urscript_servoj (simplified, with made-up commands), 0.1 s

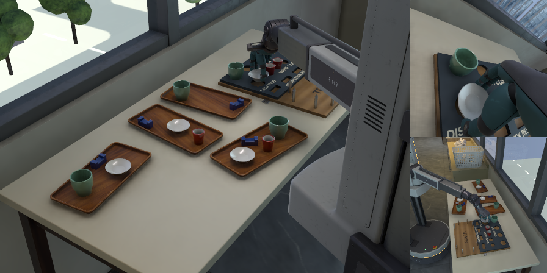R joints 16 82 205 1 -45 -2, 812 -203 882, 0 0 -100, 97 -26 0, 64, tips 15 7 122, 24 86 123, 6 87 123, -8 28 64, -17 31 56. Torso joints 680. Base. Camera -565 811 1755, 72 -42 -56, -51 -86 -2
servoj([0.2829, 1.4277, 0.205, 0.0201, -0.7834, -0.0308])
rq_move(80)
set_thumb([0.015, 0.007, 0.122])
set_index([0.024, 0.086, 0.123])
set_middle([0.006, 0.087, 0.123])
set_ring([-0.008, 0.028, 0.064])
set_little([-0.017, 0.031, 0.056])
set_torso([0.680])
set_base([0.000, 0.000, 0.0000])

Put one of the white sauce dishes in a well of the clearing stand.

servoj([0.2828, 1.4202, 0.206, 0.0167, -0.7742, -0.0294])
rq_move(120)
set_thumb([0.016, 0.021, 0.121])
set_index([0.023, 0.076, 0.123])
set_middle([0.006, 0.082, 0.123])
set_little([-0.016, 0.031, 0.058])
set_base([0.000, 0.000, -0.0001])
